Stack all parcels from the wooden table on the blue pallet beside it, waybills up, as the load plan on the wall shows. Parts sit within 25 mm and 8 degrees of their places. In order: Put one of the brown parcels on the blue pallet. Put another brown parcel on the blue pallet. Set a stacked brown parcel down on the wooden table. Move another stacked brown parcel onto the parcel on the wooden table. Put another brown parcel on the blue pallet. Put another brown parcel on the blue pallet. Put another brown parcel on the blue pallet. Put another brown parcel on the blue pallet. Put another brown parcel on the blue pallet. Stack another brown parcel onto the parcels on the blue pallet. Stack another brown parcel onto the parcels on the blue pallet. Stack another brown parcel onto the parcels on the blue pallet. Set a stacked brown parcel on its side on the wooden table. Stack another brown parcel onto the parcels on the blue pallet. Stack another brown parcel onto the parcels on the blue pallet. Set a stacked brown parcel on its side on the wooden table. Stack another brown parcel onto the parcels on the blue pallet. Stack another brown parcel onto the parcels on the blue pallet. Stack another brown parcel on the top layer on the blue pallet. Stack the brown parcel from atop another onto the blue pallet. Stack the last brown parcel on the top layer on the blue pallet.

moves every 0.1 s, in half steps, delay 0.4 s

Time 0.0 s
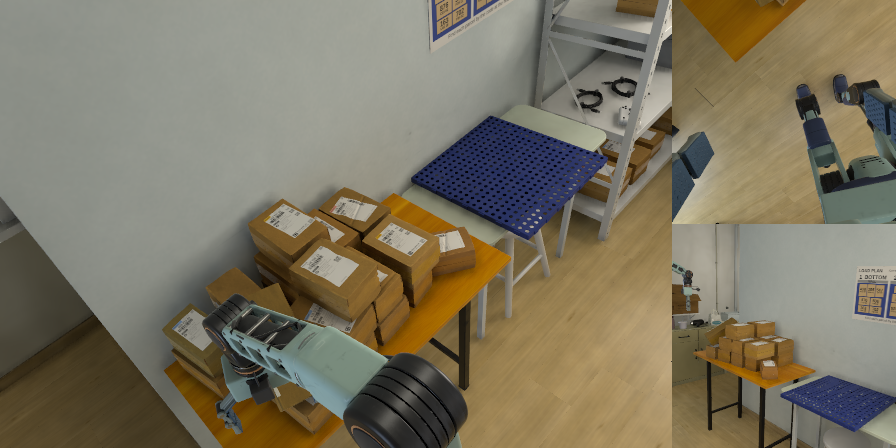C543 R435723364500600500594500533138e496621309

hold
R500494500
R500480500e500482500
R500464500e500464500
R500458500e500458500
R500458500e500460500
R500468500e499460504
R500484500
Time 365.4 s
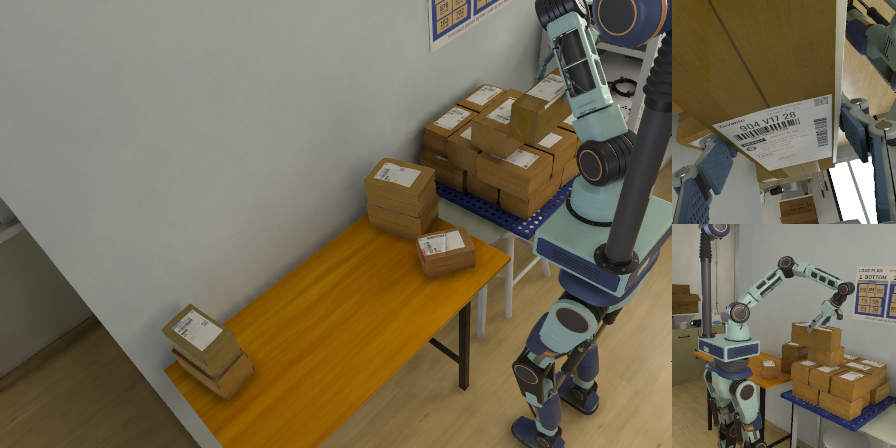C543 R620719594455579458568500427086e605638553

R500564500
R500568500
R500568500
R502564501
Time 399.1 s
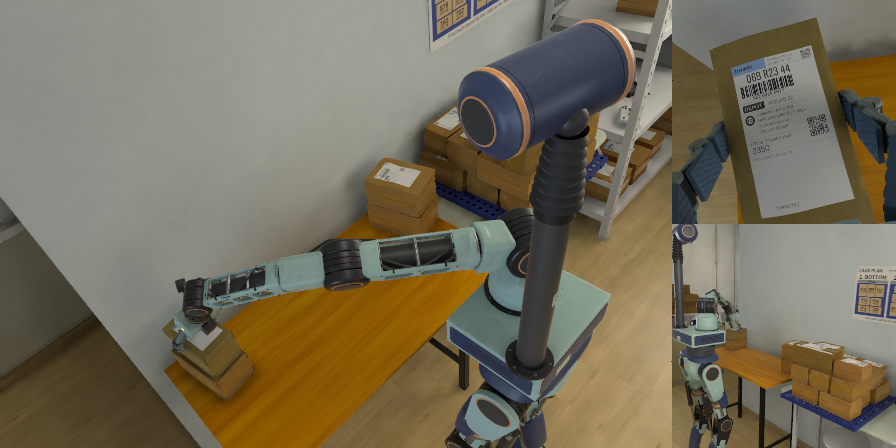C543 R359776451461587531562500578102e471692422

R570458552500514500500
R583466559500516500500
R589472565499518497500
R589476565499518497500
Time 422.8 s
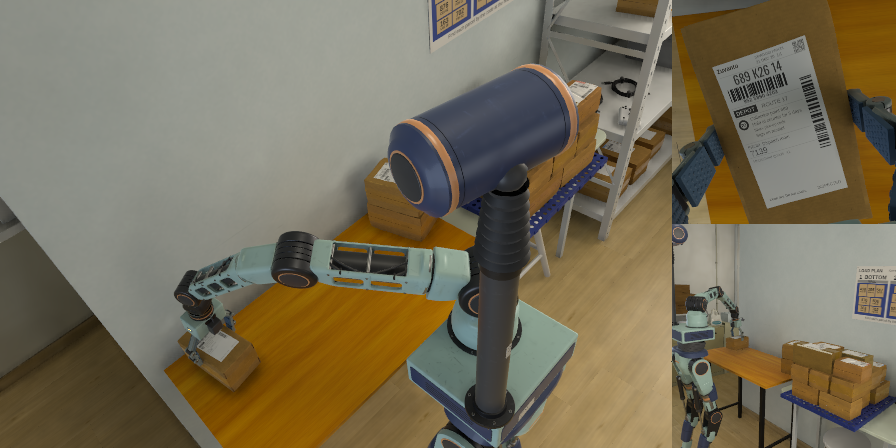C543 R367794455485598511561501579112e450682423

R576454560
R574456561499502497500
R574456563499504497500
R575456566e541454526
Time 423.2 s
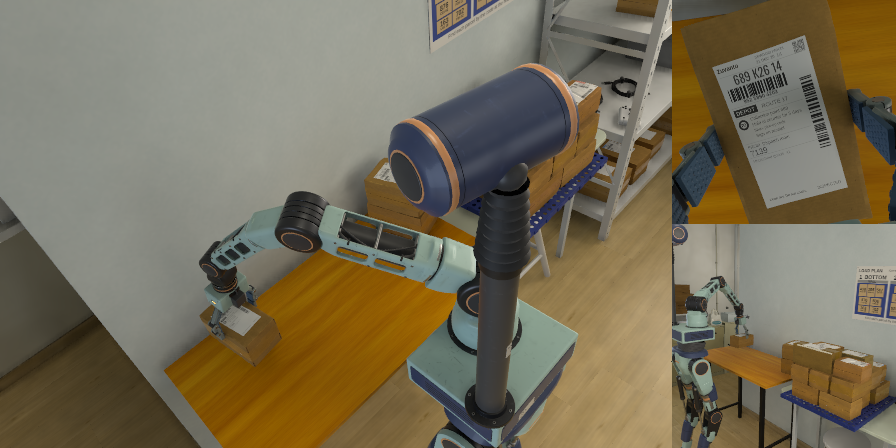C543 R384785468485598511563501578112e457664429

R574456563500504500500
R573456562
R573456565501504498500
R572456567
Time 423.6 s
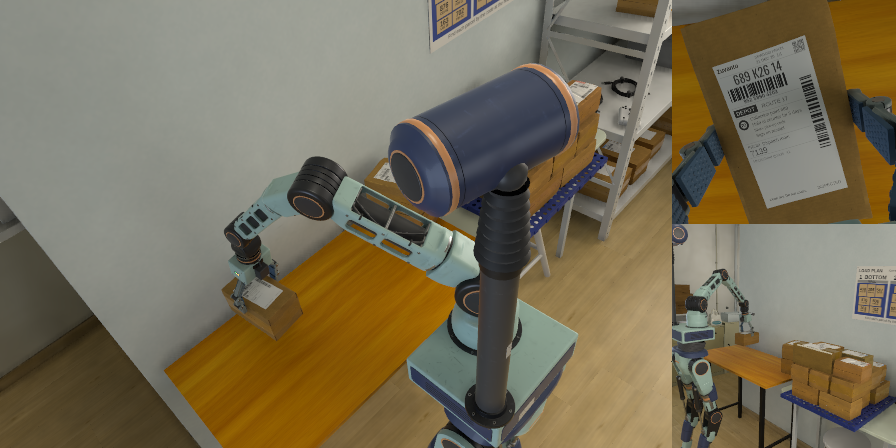C543 R400776481486598511564500577112e467651436

R571456569500502500500
R569458565500502500500
R571456566500504500500
R571456566
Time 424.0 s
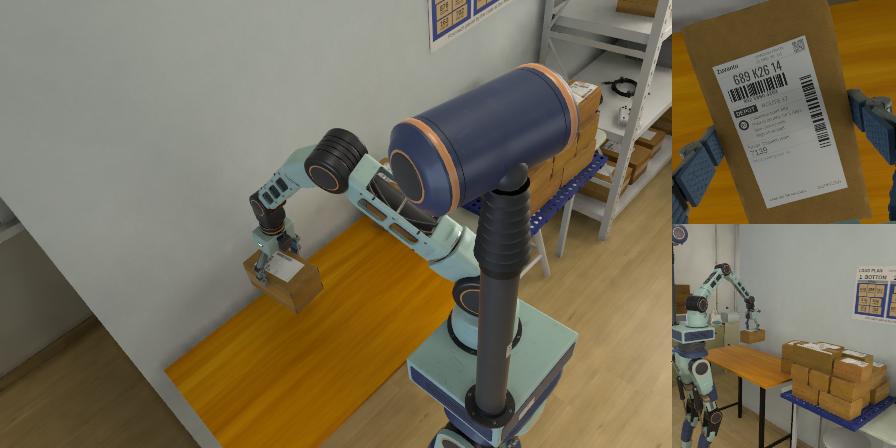C543 R416767495486598511565500576112e476642441

R570456568501504498500
R569456569
R567456568500502500500
R569456569500502500500
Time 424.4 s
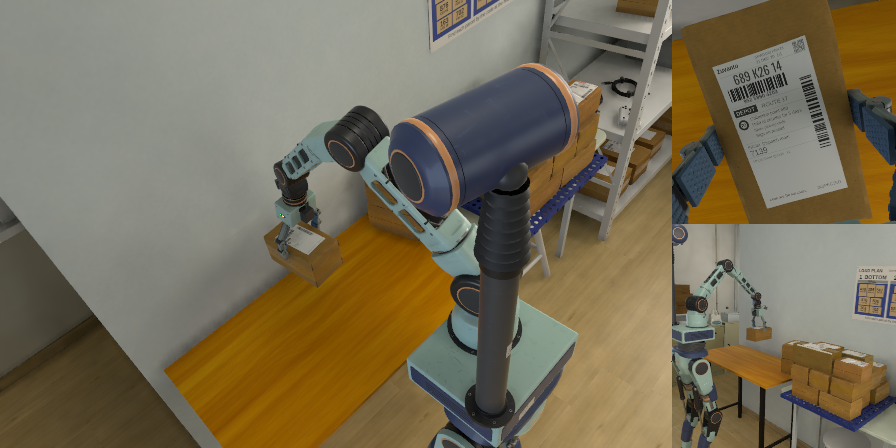C543 R432757510486598512567500575112e487636448

R568456571500504500500
R566456570
R564458569
R567456573503504499500
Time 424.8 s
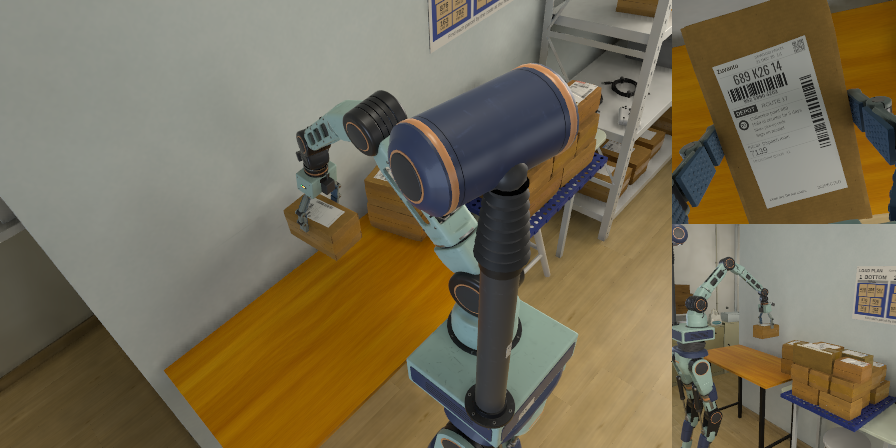C543 R447748525487598512568500573112e496633453

R563458571
R562456572
R564456573500502500500
R562458572500504500500
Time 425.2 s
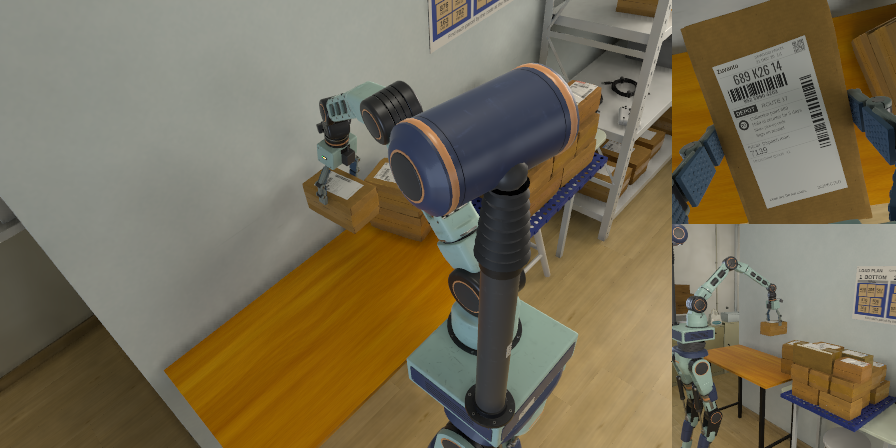C543 R462739540487598511569501572112e503633459

R560458571e517532542
R557460569503502499500
R553462565503504499500
R545470551
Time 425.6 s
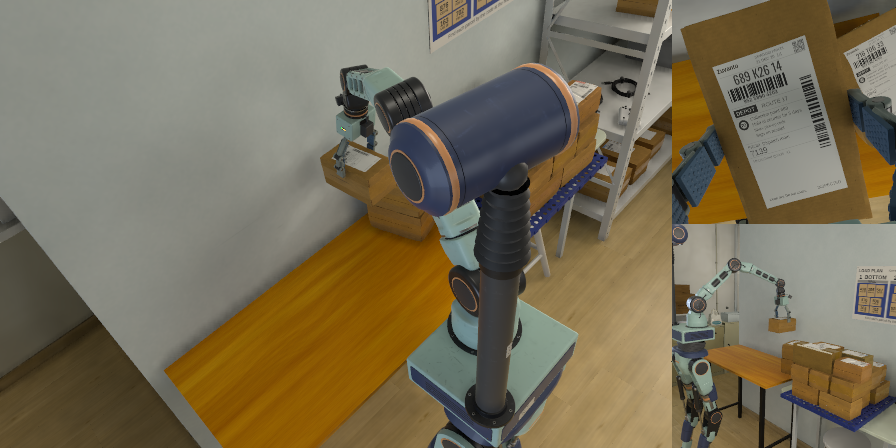C543 R476730557488599512571501571112e509636467

R530480533
R513488514502500501500
hold
R500498500
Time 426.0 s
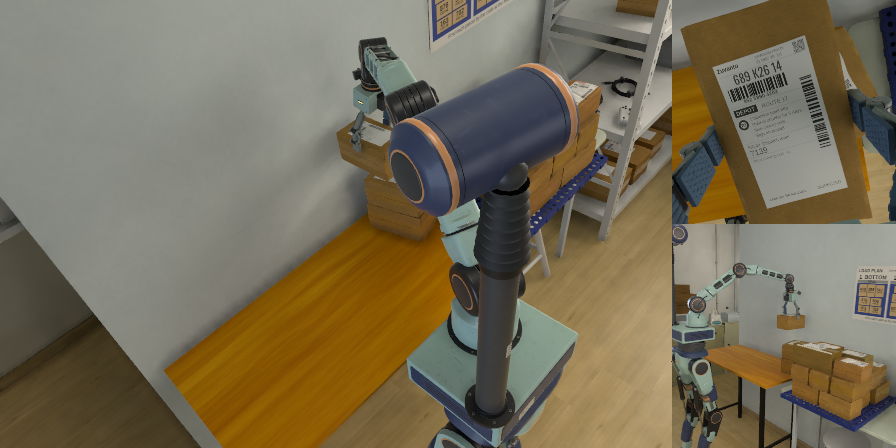C543 R489721572488599512572500569112e513644477

R500498500
hold
hold
B500497500
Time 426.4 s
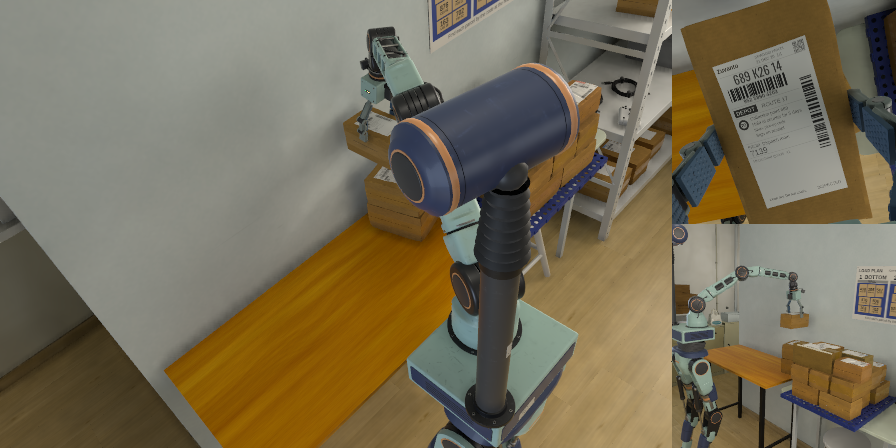C543 R493719576488598513573500569112e516648481

B500494500
B500492500
B500490500
B500488500
B500486500
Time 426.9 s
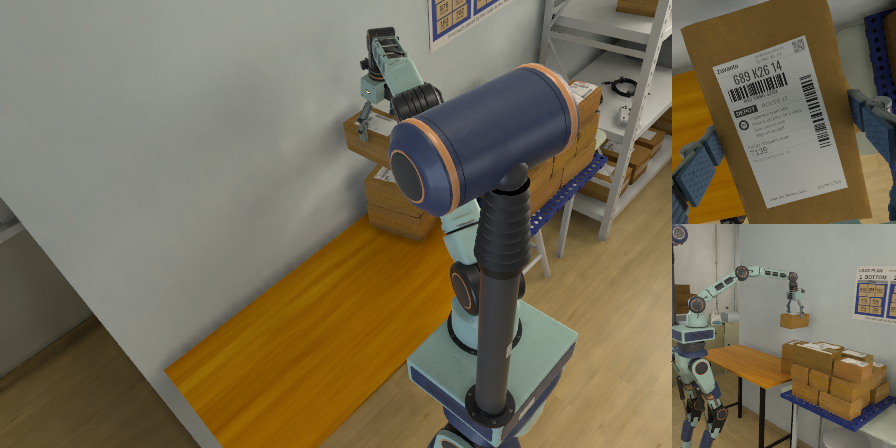C543 R493719577488598513573500569112e517648481

B500484500
B500482500
B500480500
B500478500
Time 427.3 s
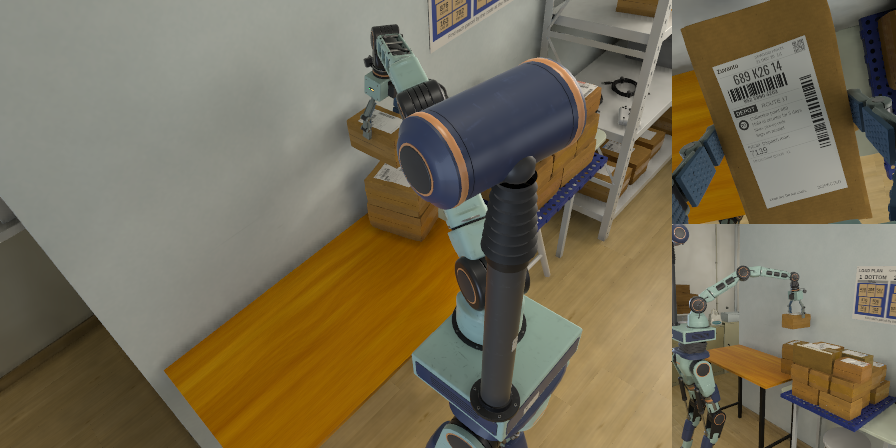C543 R496719580488598513573500569112e519648484

B500476500
B500474500
B500472500
B500471500
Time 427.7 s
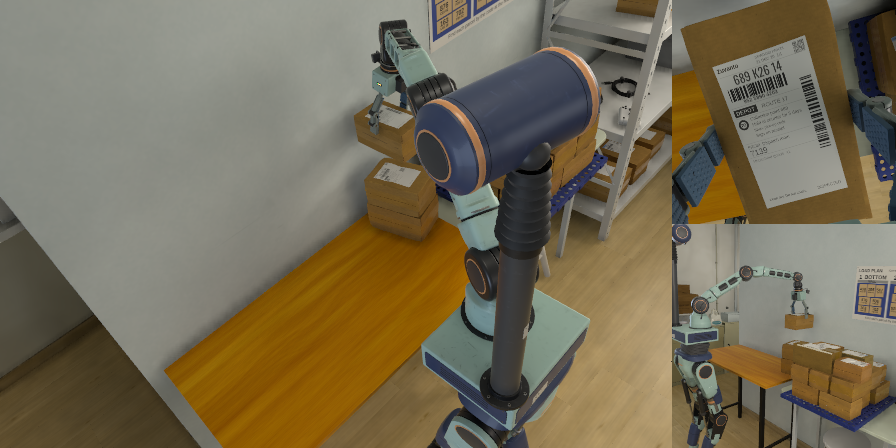C543 R502719585488598513573500569112e525648489

B500470501
B500469501
B500467500
B500465500
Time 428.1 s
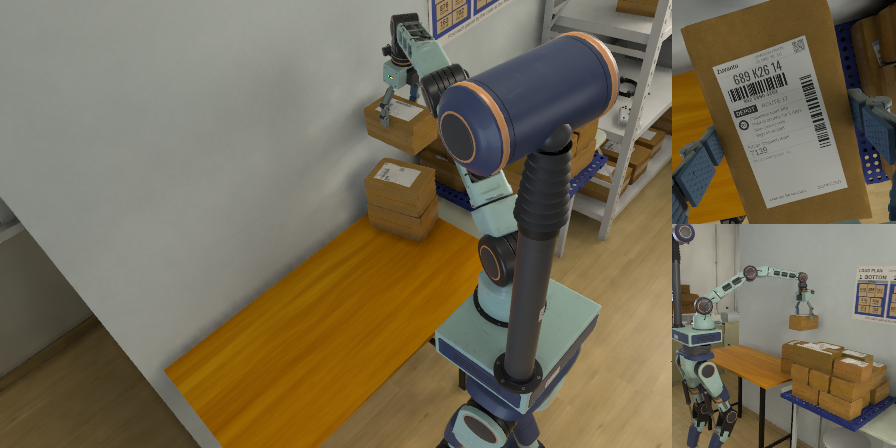C543 R510719593488598513573500569112e533648497

B500464500
B500464500
B500463500
B500462500
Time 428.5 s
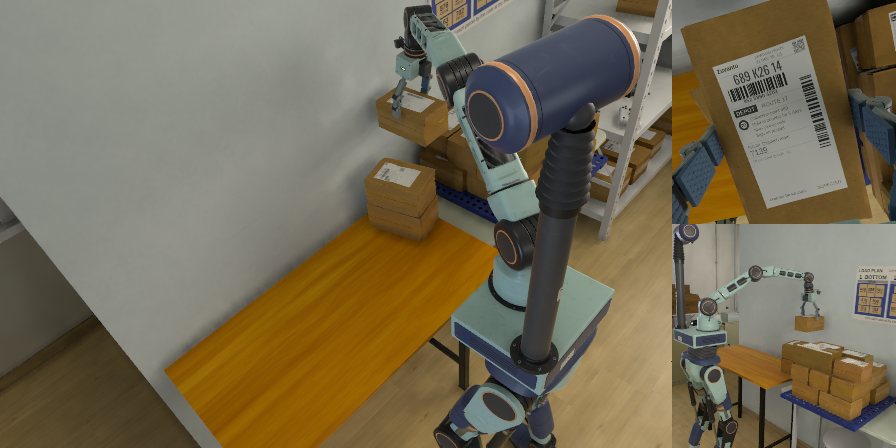C543 R520719602488598513573500569112e543648506

B500461500
B500461500
B500461500
B500461500
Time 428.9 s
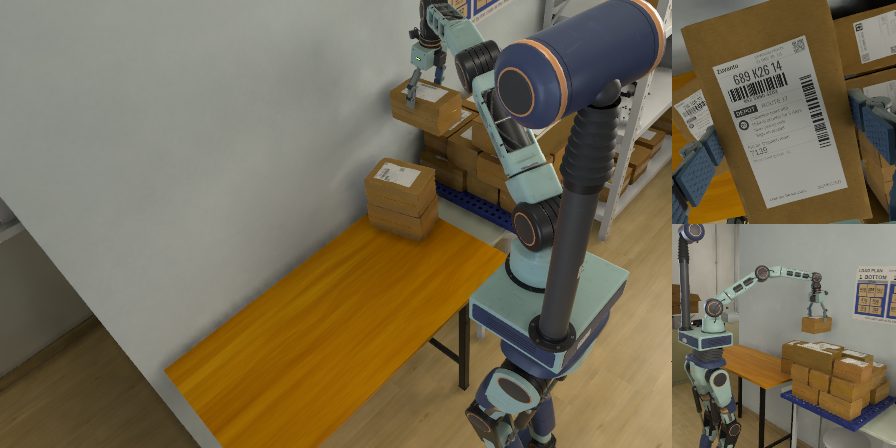C543 R531719613488598513573500569112e555648517

B500460501
B500460501
B500460500
B500461500
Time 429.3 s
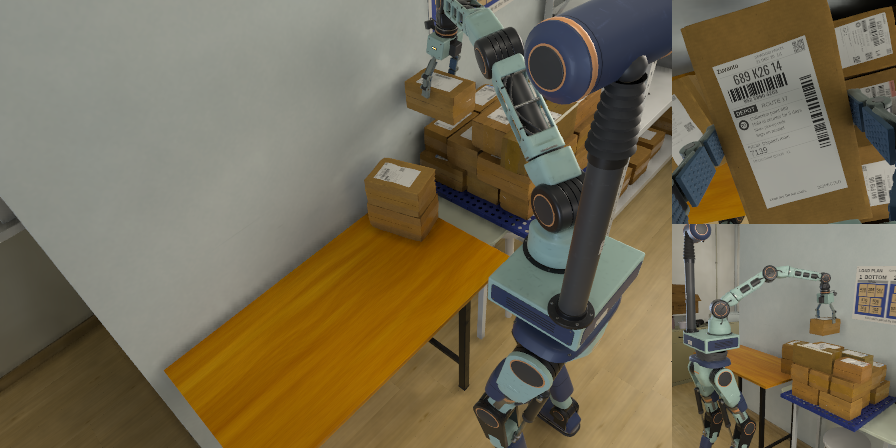C543 R544719625488598513573500569112e567648529

B500461500
B500461500
B500462500
B500463500
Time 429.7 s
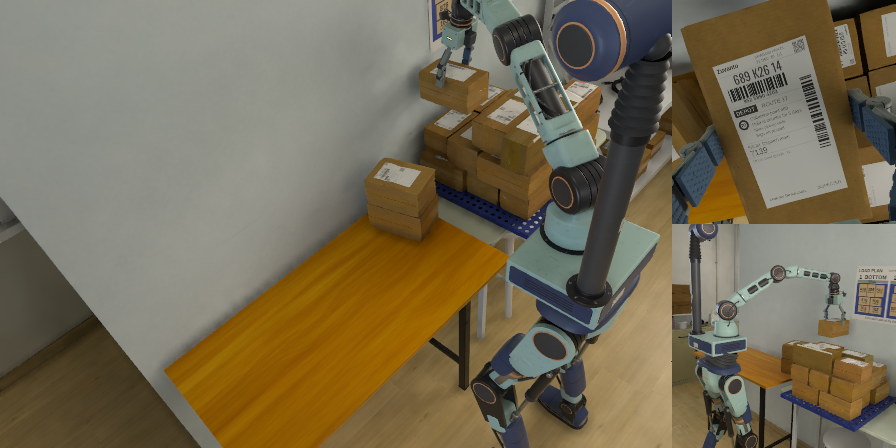C543 R557719637488598513572500569112e580648541

B500463500
B500465500
B500465500
B500466500
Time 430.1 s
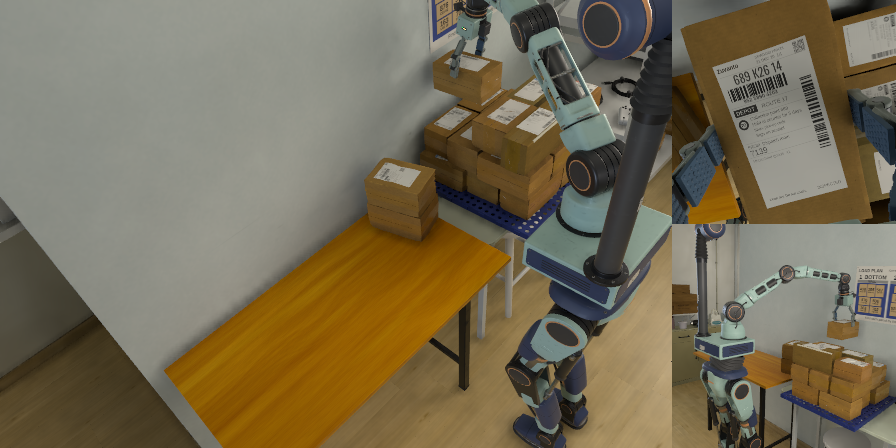C543 R569719649488598513572500569112e592648553

B500467500
B500470501
B500471501
B500472500
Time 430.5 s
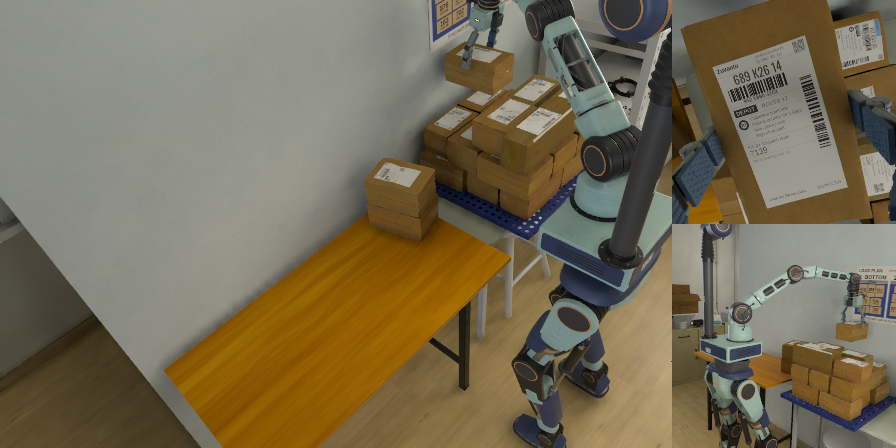C543 R580719660488598513572500569112e604648564

B500474500
B500476500
B500478500
B500479500
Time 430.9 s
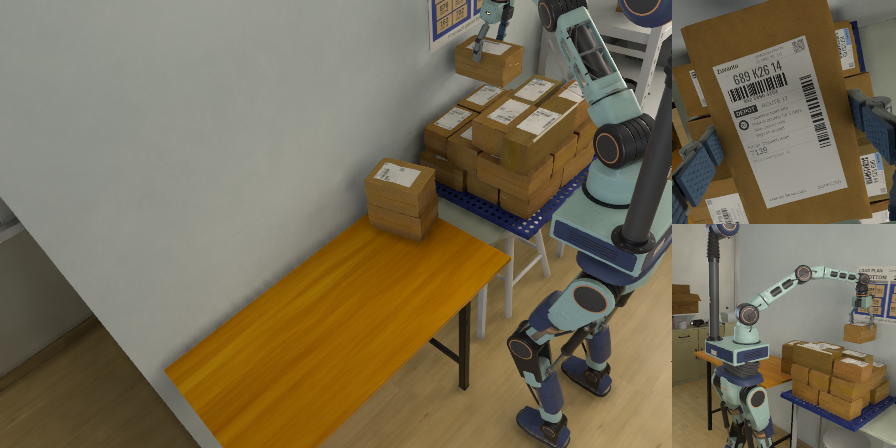C543 R590719669488598513572500569112e614648573

B500481500
B500483500
B500485500
B500488500
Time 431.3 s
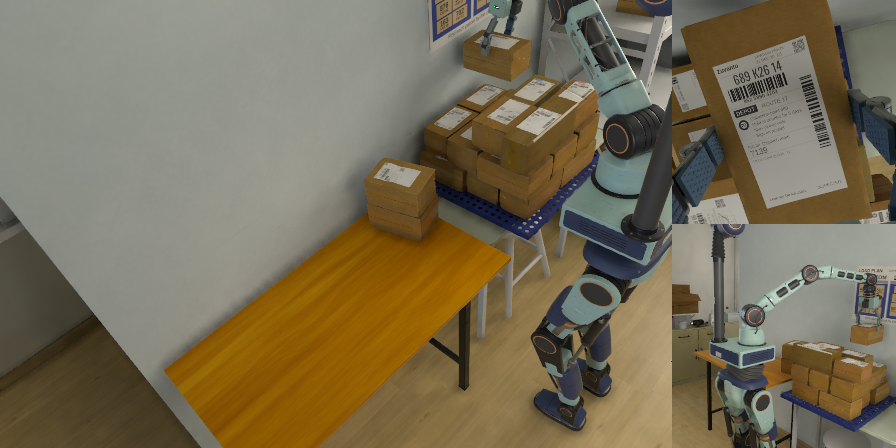C543 R598719677488598513572500569112e622648581

B500490500
B500492500
B500494500
B500496500
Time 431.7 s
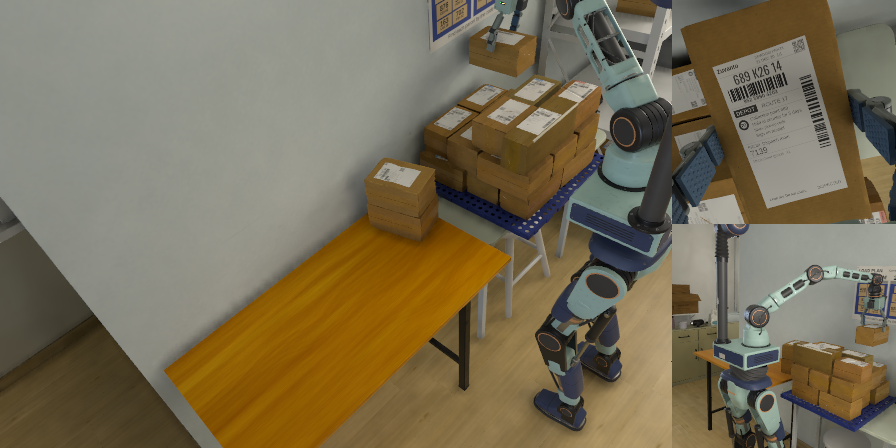C543 R604719682488598513572500569112e627648586

hold
hold
hold
R497512512
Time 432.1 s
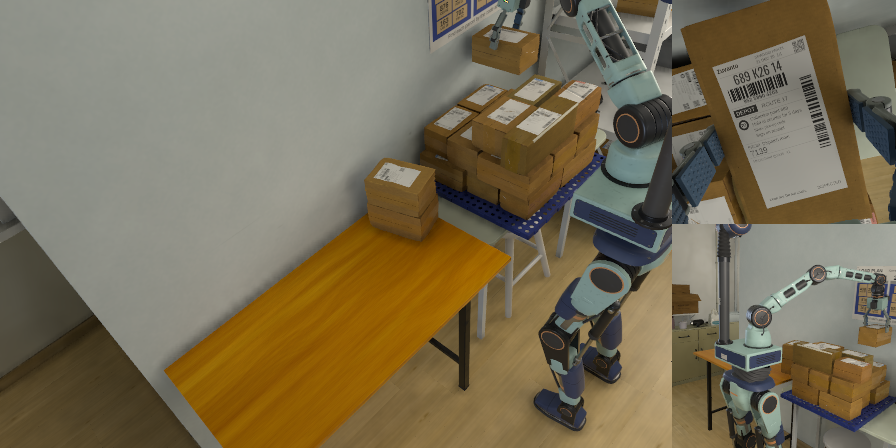C543 R607719685488598513572500569112e630648589

R496530523
R496550523
R496560514
R498566503
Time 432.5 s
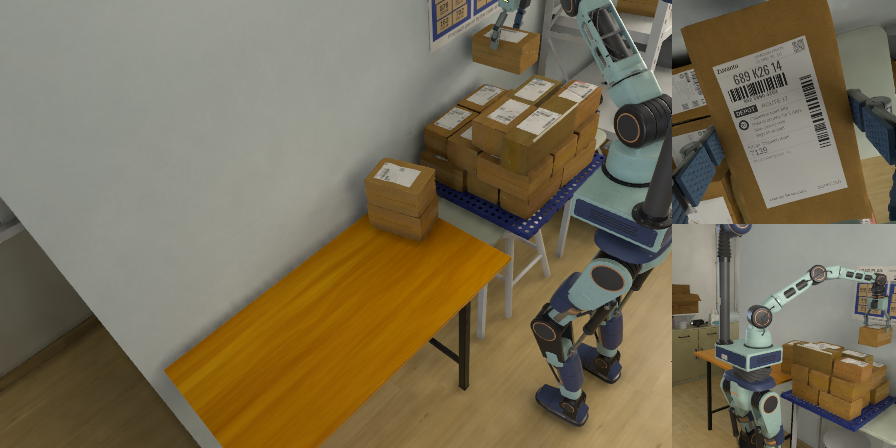C543 R607719685488598513572500569112e630648589

R500568500
R501574498
R501572498
R501556498
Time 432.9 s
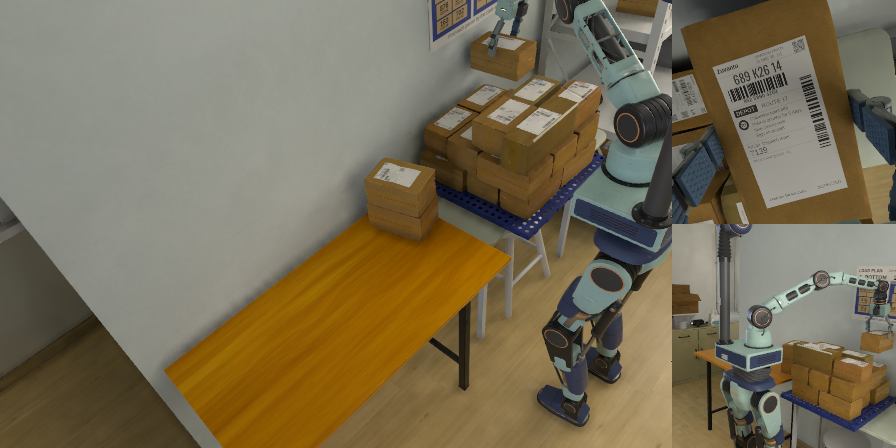C543 R606729689488598512572500569112e630655594

R502542497
R501528498
R500520500
R500510500
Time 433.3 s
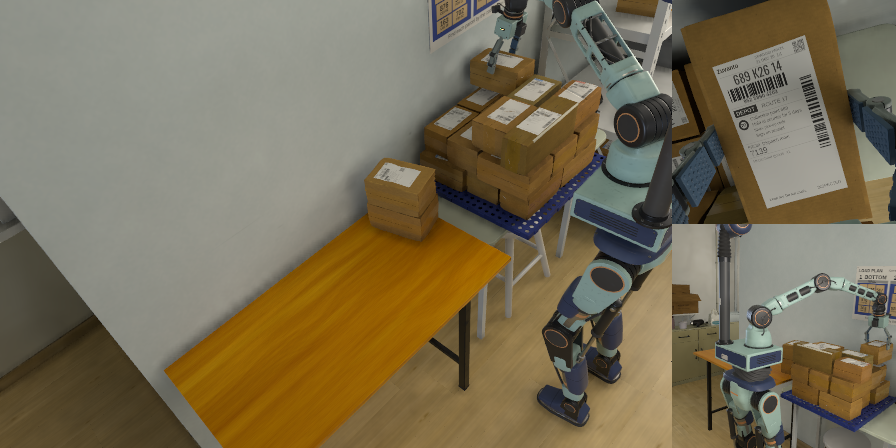C543 R606746689488598513572500569112e629658595

hold
hold
R500498500500500500500
hold
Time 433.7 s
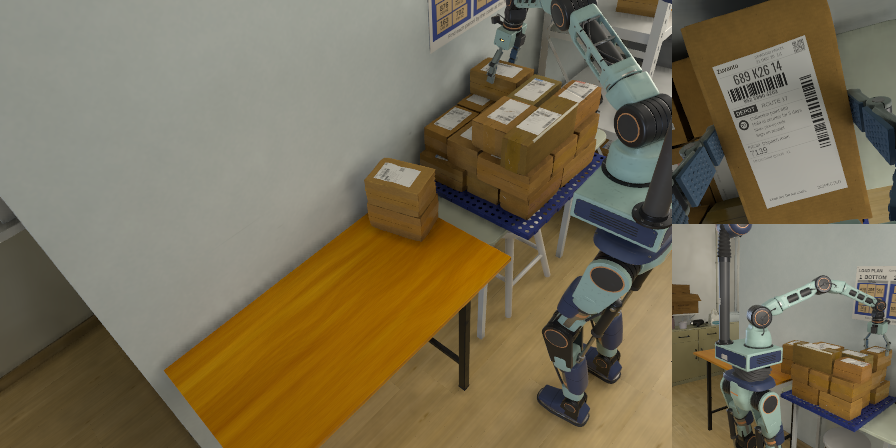C543 R606753689488598513572500569112e628660596

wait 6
R500500500500500500517
hold
hold
hold
hold
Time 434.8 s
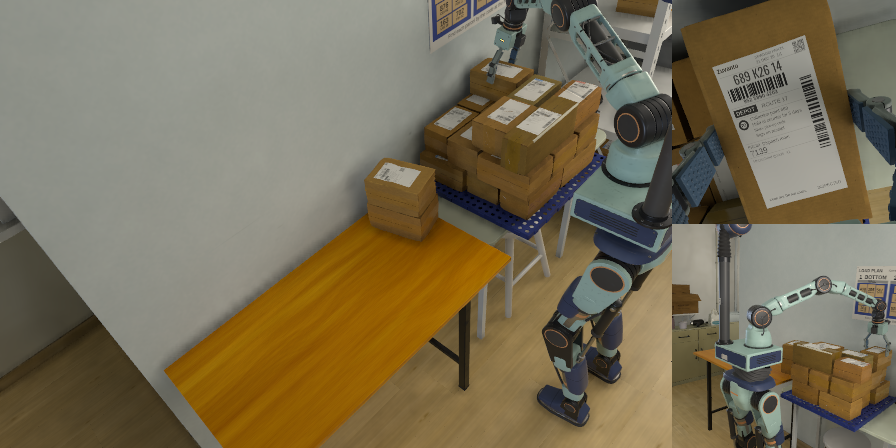C543 R606753689487598512572501569112e629661597

hold
R500496500
R501482498501502498500
R501464498
R495448493500500500500
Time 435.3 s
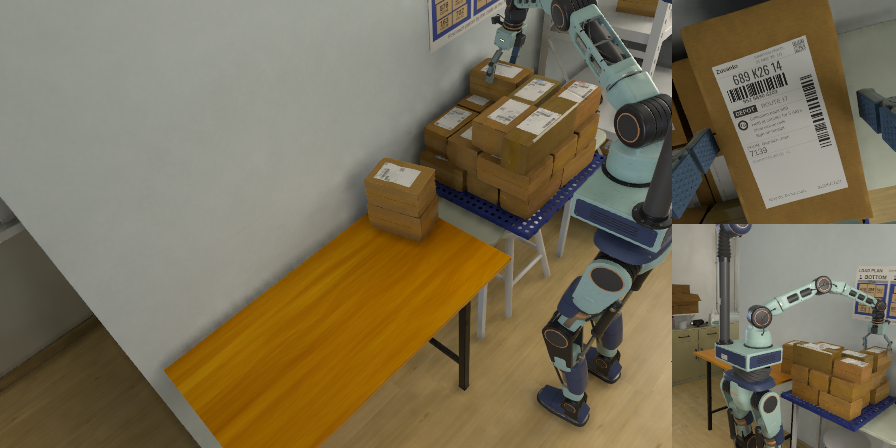C543 R606753689487598512572501569129e629661597

R487444483500498500509
R467462453498496499500
R448484426498496496500
R437498413498494496500
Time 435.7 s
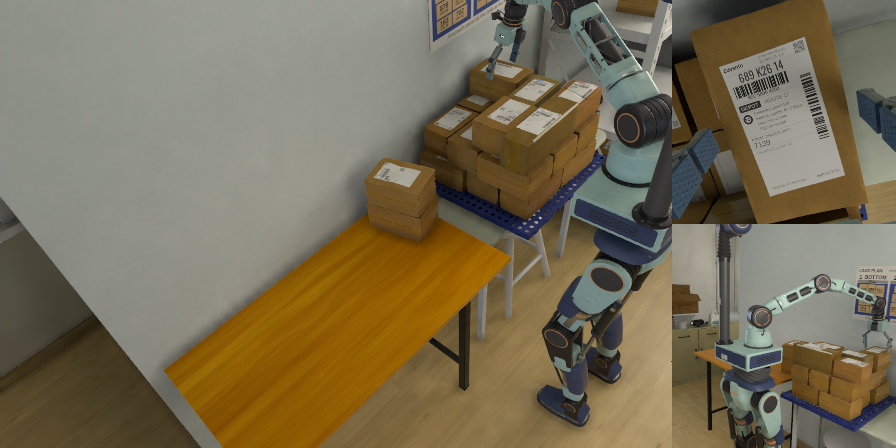C543 R606746688488598513573500569129e628657595

R437502413498494496500
R441504415495494497500
R441504415495494497500
R436506415497494498500
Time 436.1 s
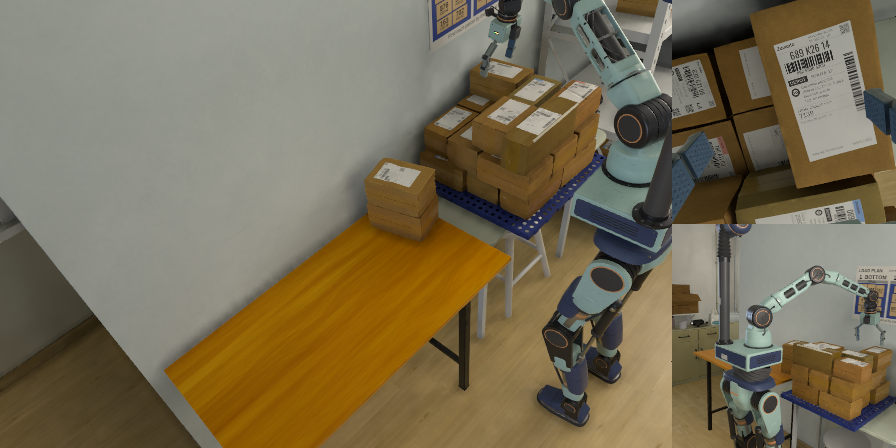C543 R597741677489599512571499571138e625649588

R436506415497496498500
R439506414496496495500
R437506413496494495500
R439506414497494498500
